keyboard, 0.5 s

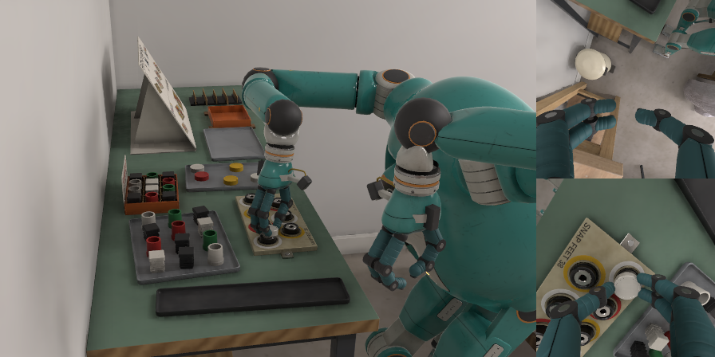R 15 605 1137, -9 99 -12, -59 -15 -79, 29, tips 0 -23 144, 12 23 146, -12 24 146. L 204 482 745, 0 100 0, 85 0 53, 22, tips 0 20 129, 12 -19 131, -12 -19 131. Base. Camera 651, 1 40 92, 100 -2 0

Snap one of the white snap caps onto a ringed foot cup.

R> a4 f5 s6 i4 l3 x15
